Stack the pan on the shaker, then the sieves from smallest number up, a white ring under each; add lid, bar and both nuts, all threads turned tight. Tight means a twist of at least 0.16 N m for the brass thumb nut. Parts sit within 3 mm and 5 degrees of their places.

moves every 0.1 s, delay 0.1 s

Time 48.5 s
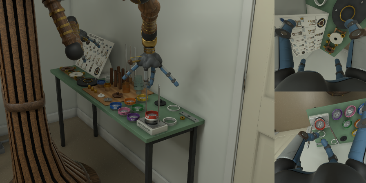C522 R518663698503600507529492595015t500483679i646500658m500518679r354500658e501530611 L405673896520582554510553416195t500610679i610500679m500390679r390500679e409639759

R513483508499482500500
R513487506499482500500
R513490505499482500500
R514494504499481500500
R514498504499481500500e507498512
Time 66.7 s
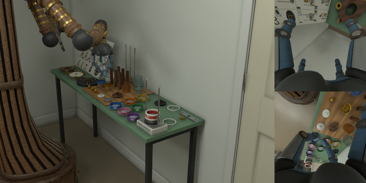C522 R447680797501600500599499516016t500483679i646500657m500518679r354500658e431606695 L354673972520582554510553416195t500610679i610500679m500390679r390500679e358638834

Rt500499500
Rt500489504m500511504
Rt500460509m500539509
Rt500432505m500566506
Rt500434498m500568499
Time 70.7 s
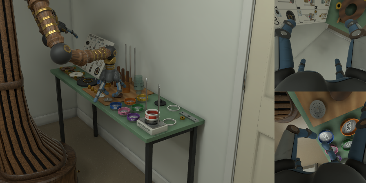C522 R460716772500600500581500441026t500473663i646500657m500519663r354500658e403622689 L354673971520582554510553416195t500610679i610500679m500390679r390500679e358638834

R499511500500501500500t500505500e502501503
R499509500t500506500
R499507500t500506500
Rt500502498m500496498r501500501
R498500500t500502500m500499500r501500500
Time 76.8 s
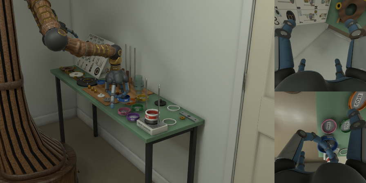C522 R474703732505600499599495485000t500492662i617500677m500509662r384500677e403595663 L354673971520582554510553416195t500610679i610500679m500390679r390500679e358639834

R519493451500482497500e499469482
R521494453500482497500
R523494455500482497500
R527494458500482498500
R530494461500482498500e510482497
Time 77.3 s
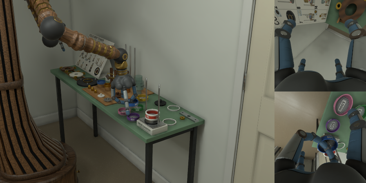C522 R487700706509600502598491520000t500492662i617500677m500509662r384500677e403580656 L354673971520582554510553416195t500610679i610500679m500390679r390500679e358639834

R534495468500482498500e516486502
R537497474500482498500e521493508
R539500485500485498500e525499514
R536502495500490498500e526504517
R528504504500494499500e524507518
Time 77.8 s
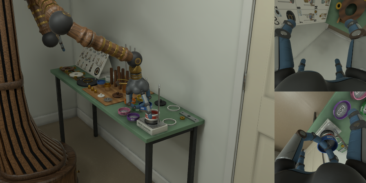C522 R507700694510599506587488547000t500492662i617500677m500509662r384500677e415577661 L354673971520582554510553416195t500610679i610500679m500390679r390500679e358639835

R520504508
R510502506499499499500
R502500503
hold
hold
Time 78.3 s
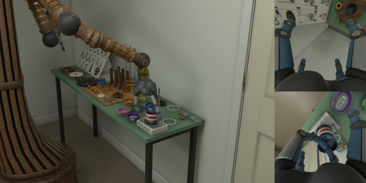C522 R513702696510599506586488550000t500492662i617500677m500509662r384500677e420579665 L354673971520582554510553416195t500610679i610500679m500390679r390500679e358638834

hold
hold
hold
R499503501500499500500
R499508501
R499510501500499499500
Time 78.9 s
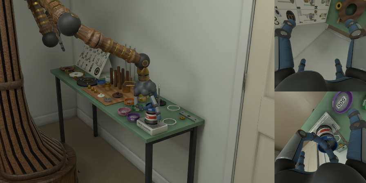C522 R513704696510599506586488550000t500492662i617500677m500509662r384500677e420580666 L354673971520582554510553416195t500610679i610500679m500390679r390500679e358639834

R499510500500499499500
R499508500
R499505501
hold
hold
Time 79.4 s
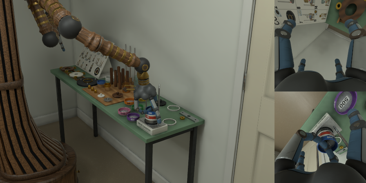C522 R514708697511599506585488551000t500492662i617500677m500509662r384500677e420583667 L354673971520582554510553416195t500610679i610500679m500390679r390500679e358638834

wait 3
R499500501t500503498m500495496
Rt500500499m500499500
Rt500499500m500501500
Rt500498500m500501500
Rt500498500m500502499
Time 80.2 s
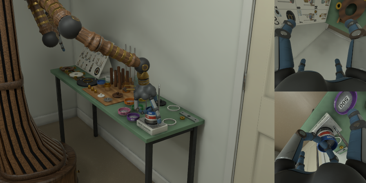C522 R514708697511599506585488551000t500491661i617500677m500510662r384500677e420583668 L354673971520582554510553416195t500610679i610500679m500390679r390500679e358638834

Rt500497500m500503500
R499496500t500494500i512500494m500507500r488500494
R499491500t500494501i517500490m500506501r483500491
R499488500i520500487m500504501r483500490
R497487500i515500489r484500489e501491496
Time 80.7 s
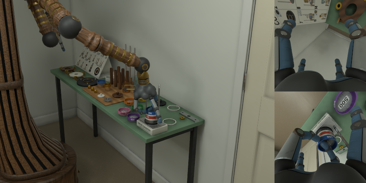C522 R514707696511599506585488551013t500484662i630500670m500517662r371500670e420582666 L354673971520582554510553416195t500610679i610500679m500390679r390500679e358638834

R488486496i512500491r487500490
R477485493500501501500i508500494r490500492
R469487496500504501500
R465492503500506501500
R463496513499509502500e484496489
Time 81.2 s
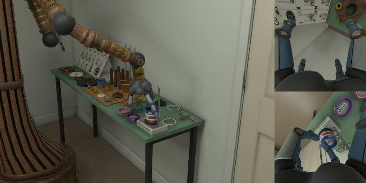C522 R503700695511599505587488548015t500483662i646500658m500517663r355500658e410577658 L354673971520582554510553416195t500610679i610500679m500390679r390500679e358639835

R463500523499512503500e490499494
R467503534499514504500i500500499e497506501
R471504542499514505500e503512507
R477505547499513505500i502500498e510516512
R483505547499513504500e514518516
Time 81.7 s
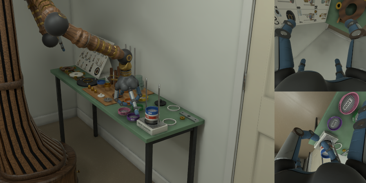C522 R486701711505600501597494525015t500483662i642500661m500517663r355500658e409580659 L354673971520582554510553416195t500610679i610500679m500390679r390500679e358639835

R487505545499512504500e515518517
R489504539500510503500e514516517
R492503531500507502500
R494501524500505501500
R496500513
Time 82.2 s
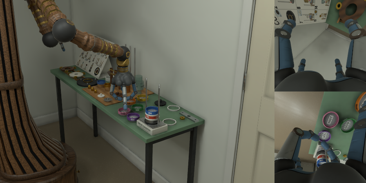C522 R481704732500600500600500507015t500483662i644500659m500517663r355500658e415588666 L354673971520582554510553416195t500610679i610500679m500390679r390500679e358638834

hold
hold
B501500502
B507497511
B519492528
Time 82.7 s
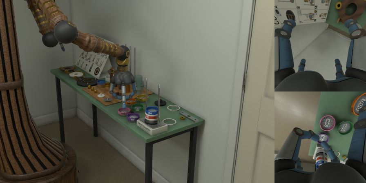C522 R482704736500600500600500507015t500483662i644500659m500517663r355500658e418589668 L352673972519582554511553416195t500610679i610500679m500390679r390500679e359638835

B530488544
B535486551
B533487546
B524490533
B510496515
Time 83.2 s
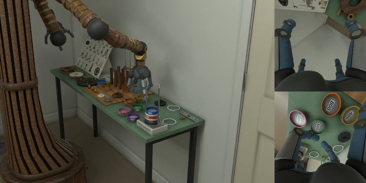C522 R509705765499600499597501523015t500483662i644500659m500517663r355500658e455589687 L344673977510582556524553419195t500610679i610500679m500390679r390500679e370639842

hold
hold
hold
hold
hold
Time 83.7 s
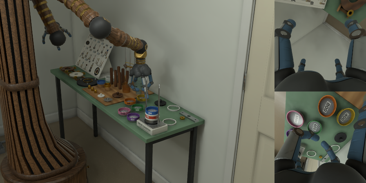C522 R507704765500600500597500523015t500483662i644500659m500517663r355500658e455589687 L340673976510582557525553419195t500610679i610500679m500390679r390500679e370638842

hold
hold
hold
hold
R511501500t500499500m500501500
